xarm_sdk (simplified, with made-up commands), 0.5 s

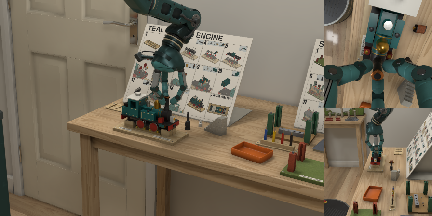R 526 -27 923, 0 0 -100, 100 -9 0, 17, tips 0 -17 153, 14 8 152, -15 9 152. Base. Camera -600 -1058 1433, 69 64 -33, 69 -73 2
arm.set_servo_cartesian([525.9, -27.2, 922.9, -180.0, -0.1, 84.8])
arm.set_gripper_position(101)
arm.move_thumb(0.0, -17.3, 152.7)
arm.move_index(14.4, 8.3, 152.0)
arm.move_middle(-14.9, 8.6, 152.2)
base.move(0.0, 0.0, 0.0)

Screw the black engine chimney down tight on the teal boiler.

arm.set_servo_cartesian([524.8, -26.6, 922.4, -180.0, -0.2, 141.9])
arm.move_thumb(0.0, -17.2, 152.6)
arm.move_index(13.8, 8.1, 152.1)
arm.move_middle(-14.8, 8.4, 152.3)
base.move(0.2, 0.0, 0.0)
